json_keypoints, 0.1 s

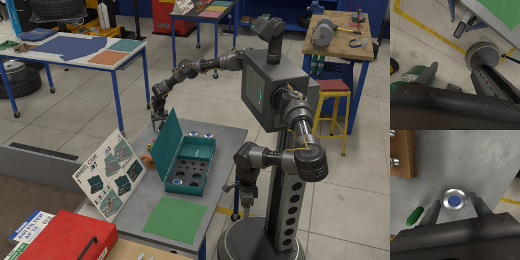R 523 -577 865, 0 0 -100, 100 -9 0, 70. L 330 451 1071, 0 0 -100, -26 -97 0, 79. Base. Camera 773 1464 2168, -19 -82 -54, -97 24 -2
{"right": {"points": [523.0, -577.1, 985.5, 478.4, -573.3, 865.3, 568.3, -581.1, 865.6]}, "left": {"points": [330.2, 450.8, 1191.5, 316.8, 402.7, 1071.6, 342.8, 498.5, 1071.3]}, "base": [0.0, 0.0, 0.000]}

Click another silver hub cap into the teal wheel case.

{"right": {"points": [522.4, -577.3, 983.2, 478.0, -573.7, 863.0, 567.9, -581.6, 863.4]}, "left": {"points": [330.0, 451.2, 1191.2, 316.7, 403.1, 1071.4, 342.7, 498.8, 1071.1]}, "base": [0.1, 0.0, 0.000]}
